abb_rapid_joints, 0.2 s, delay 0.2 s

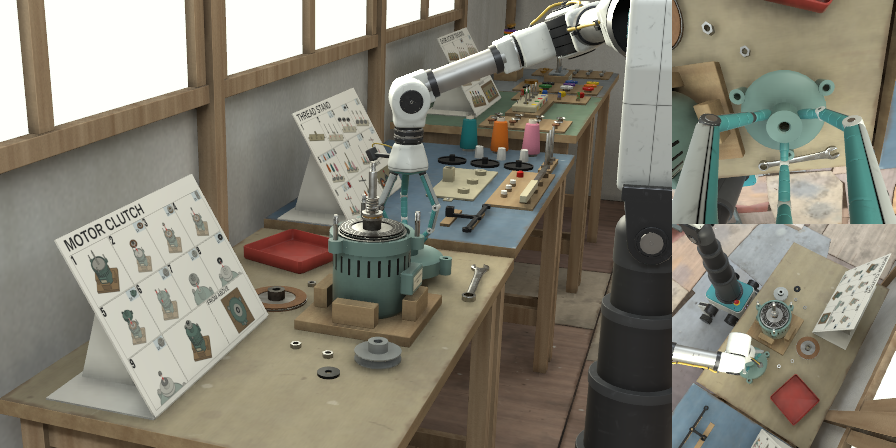R joints 67 72 -88 90 -98 69 -30, 464 -421 88, -1 0 -100, -66 -75 0, 44, tips 0 -28 198, 24 15 199, -25 15 199. Torso joints 405. Base. Camera 59 1417 696, 28 -91 -29, -96 -29 1
MoveAbsJ [66.7,71.7,-88.1,89.6,-97.9,69.2,-29.5], vmax, fine, tool0;
g_MoveTo 44.1;
Set_thumb [0.0,-28.0,198.3];
Set_index [24.3,15.3,199.0];
Set_middle [-24.5,14.9,199.0];
Set_torso [405.5];
Set_base [0.0,0.0,0.0];

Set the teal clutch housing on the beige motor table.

MoveAbsJ [64.8,70.5,-88.5,88.0,-98.5,66.8,-29.7], vmax, fine, tool0;
g_MoveTo 29.2;
Set_thumb [0.0,-3.1,190.5];
Set_index [-10.3,-4.3,185.0];
Set_middle [11.5,-4.1,184.0];
Set_base [0.0,-0.1,0.0];
